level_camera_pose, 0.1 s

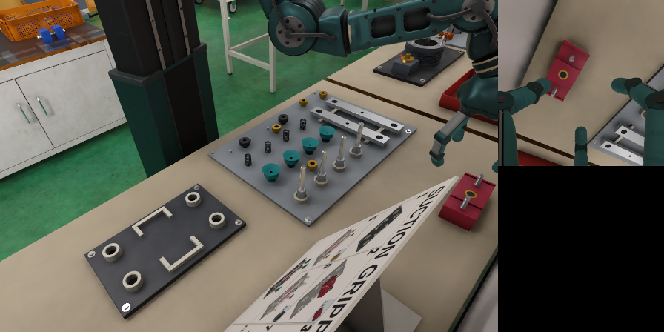R 367 379 448, 0 100 0, -72 0 70, 90, tips 0 -53 153, 46 27 153, -46 27 153. Base. Camera 1350, -4 66 75, 100 6 0
R592595362500600500428500570090t500500500i500500500m500500500 B500500500

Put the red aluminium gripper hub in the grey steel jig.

R597599360500600500428500570090
